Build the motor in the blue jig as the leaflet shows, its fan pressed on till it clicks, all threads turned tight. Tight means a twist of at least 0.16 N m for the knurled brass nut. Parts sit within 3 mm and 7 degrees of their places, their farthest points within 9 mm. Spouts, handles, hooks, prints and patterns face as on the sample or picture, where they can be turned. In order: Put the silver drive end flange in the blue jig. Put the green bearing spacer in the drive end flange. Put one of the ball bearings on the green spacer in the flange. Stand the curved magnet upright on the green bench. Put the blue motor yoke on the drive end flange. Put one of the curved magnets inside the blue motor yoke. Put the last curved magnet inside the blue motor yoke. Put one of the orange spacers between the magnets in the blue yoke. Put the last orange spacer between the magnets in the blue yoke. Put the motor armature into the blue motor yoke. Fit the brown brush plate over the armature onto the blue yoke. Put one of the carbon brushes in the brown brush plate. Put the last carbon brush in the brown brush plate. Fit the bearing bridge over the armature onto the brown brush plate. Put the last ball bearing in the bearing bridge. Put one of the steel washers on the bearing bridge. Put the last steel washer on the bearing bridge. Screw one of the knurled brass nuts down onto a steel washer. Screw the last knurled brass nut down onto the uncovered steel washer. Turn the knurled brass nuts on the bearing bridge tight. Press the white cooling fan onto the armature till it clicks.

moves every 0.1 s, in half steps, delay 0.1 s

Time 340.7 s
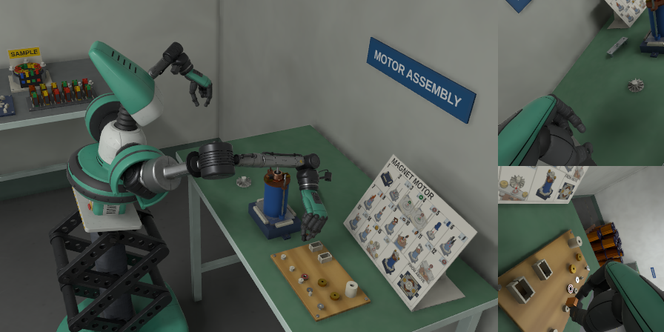C533 R556765566467590472557495418001t515534624i516557625m507545563r490543555l478542551e486697559 L463730712499600500400499500008t515469624i515437626m507456574r490460566l478461559e394737758

R498470498e496476499 L496470499e493472495
R498452498502500498500e492460500 L495454497502500498500e486454492
R498444498e492456502 L495446497e488448492
R498440498e493456503 L498442498e494446491
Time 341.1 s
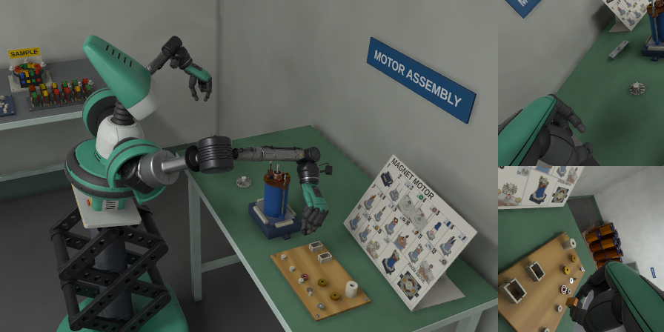C533 R556757566468591472556495418001t515534624i516557625m507545563r490543555l478542551e485692559 L462722712500600500400500500008t515469624i515437626m507456574r490460566l478461559e393731758

R500450500e495460505 L500450502e493450493
R502464502e497466507 L502462502e491458494
R502470500e499468506 L502468502e491462494
R500464500e499466506 L502464500e491460494
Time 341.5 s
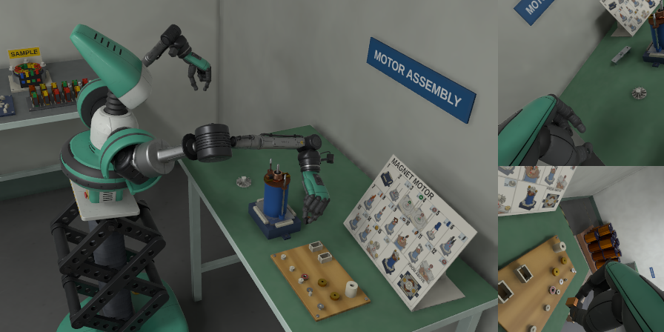C533 R556747566468590472557495418001t515534624i516557625m507545563r490543555l478542551e483684560 L462712712500600500400500500008t515469624i515437626m507456574r490460566l478461559e391720756

R500468500498500500500e500468508 L502470500498500500500e487460494
R500484500e503480507 L502484502e485470497
R502500500 L502498502500500502500
hold
